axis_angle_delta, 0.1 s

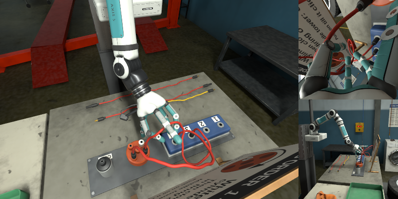R 741 -15 208, 74 27 -62, -34 94 0, 31, tips 0 -23 147, 113 -36 129, 14 19 146, -14 19 147, -109 -35 133. Base. Camera 930 -163 637, -61 26 -75, 36 93 2

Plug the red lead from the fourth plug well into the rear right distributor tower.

position: 1.6 0.3 0.1; rotation: -0.37 -0.23 -0.90 0.1; gripper: 3.1; index: -0.1 0.0 0.1; middle: 0.0 0.0 0.0; ring: 0.0 0.1 0.0; little: -0.4 -0.1 -0.4
base: 0.0 0.0 0.0
